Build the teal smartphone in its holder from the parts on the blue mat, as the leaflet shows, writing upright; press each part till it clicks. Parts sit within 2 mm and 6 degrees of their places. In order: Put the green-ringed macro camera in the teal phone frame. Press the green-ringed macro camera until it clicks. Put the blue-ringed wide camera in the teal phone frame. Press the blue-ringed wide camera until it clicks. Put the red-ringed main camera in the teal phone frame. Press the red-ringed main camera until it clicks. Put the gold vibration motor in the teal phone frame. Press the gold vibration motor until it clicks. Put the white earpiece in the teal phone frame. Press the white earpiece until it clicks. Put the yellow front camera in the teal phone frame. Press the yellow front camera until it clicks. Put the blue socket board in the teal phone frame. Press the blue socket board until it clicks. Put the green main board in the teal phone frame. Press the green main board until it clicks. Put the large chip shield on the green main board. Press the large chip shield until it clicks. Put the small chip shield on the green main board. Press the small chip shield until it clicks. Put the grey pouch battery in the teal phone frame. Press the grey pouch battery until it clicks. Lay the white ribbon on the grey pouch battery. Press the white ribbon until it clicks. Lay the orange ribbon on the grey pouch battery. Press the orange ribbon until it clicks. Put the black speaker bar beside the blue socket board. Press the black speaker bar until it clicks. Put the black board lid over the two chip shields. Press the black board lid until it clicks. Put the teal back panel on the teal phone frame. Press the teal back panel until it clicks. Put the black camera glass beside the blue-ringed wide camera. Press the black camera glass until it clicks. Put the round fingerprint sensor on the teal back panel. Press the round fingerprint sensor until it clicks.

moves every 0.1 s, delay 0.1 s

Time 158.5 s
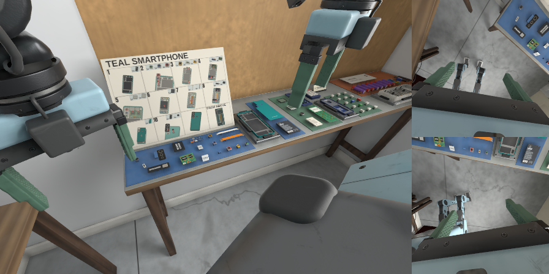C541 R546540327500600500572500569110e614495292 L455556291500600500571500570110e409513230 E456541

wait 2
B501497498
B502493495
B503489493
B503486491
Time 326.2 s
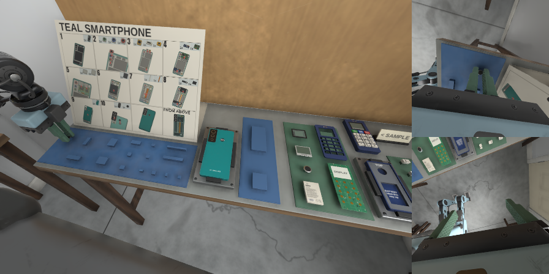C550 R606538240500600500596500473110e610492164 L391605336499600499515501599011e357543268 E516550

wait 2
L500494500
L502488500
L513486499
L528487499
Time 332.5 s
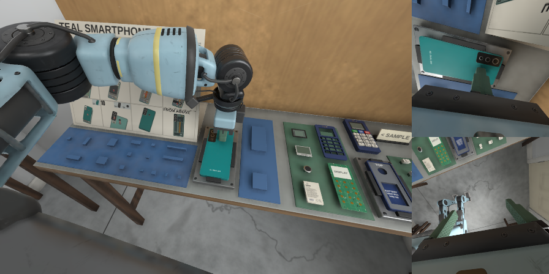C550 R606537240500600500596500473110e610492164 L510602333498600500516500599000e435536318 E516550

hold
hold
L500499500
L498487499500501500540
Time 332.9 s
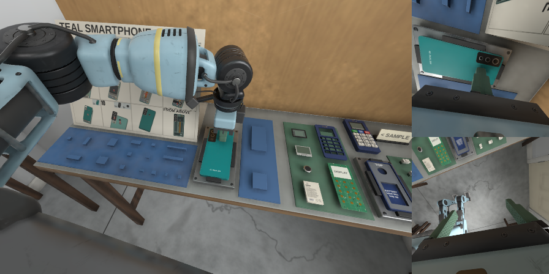C550 R606537240500600500596500473110e610492164 L510602333498600500516500599000e435536318 E516550

L489458494500501499540e485476498
L477436487500500499540e472463494
L464452479500500500537e462473493
L454484473500500500500
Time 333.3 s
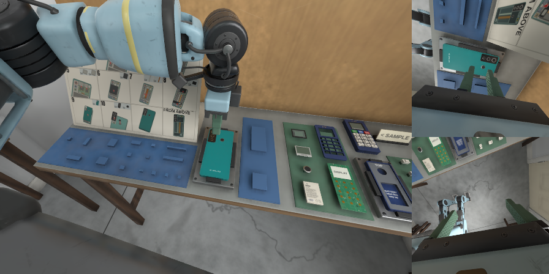C550 R606538240500600500596500473110e610492164 L501583328499600500516500599042e425526316 E516550

L448499471
L448501472
L452501473500500500500
L458501476
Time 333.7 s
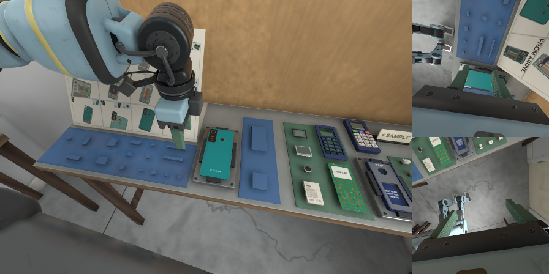C550 R606537240500600500596500473110e610492164 L480582316500600501516499599050e403526310 E516550

L469502482e469501486
L480502488e481499490
L491501494
L497501498
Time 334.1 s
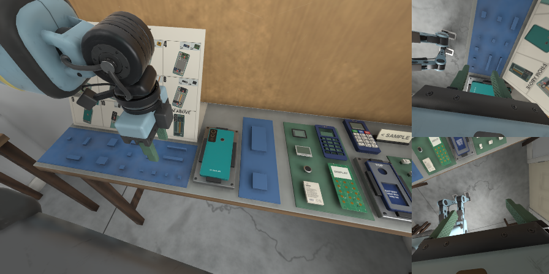C550 R606537240500600500596500473110e610492164 L471583310500600500516499599050e393527306 E516550

hold
hold
hold
hold
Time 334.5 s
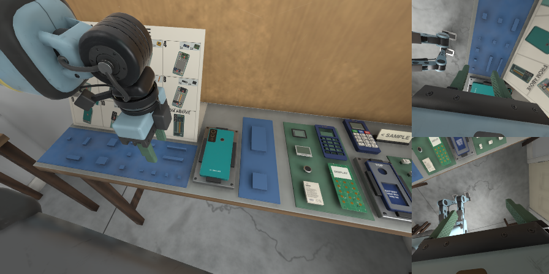C550 R606537240500600500596500473110e610492164 L471583310500600500516500599050e393527305 E516550

hold
hold
hold
hold
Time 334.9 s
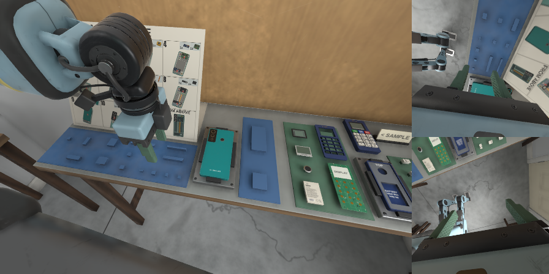C550 R606537240500600500596500473110e610492164 L471583310500600500516500599050e393527306 E516550

done
